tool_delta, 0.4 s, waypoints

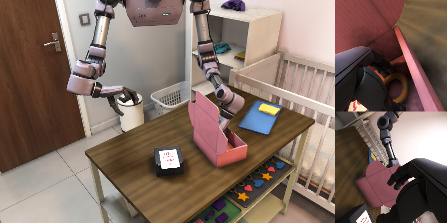R -182 582 999, 54 82 -17, 74 -38 55, 60, tips 15 9 125, 24 85 126, 5 84 125, -11 40 66, -27 38 60. L 205 837 1092, 0 100 0, 84 0 54, 62, tips 15 -8 124, 24 -85 125, 5 -85 125, -12 -42 56, -28 -40 51. Base. Camera 1656, -1 52 85, 100 3 0

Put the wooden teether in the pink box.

R500499500501500502501t500501500i500500500m500500500r500500500l500500500 L500500487500500500508t500505500i500495500m500495500r500501501l500501501 B500500500
